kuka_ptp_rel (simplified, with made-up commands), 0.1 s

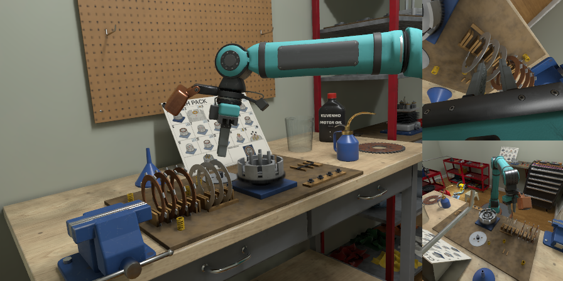R joints -30 7 82 8 81 -21, 657 377 164, 10 21 -97, -77 63 6, 24. Camera 3 968 361, 75 -64 -19, -66 -75 -8

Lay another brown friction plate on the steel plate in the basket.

PTP_REL {A1 -2.74, A2 1.95, A3 -2.44, A4 -5.52, A5 2.23, A6 -2.06}
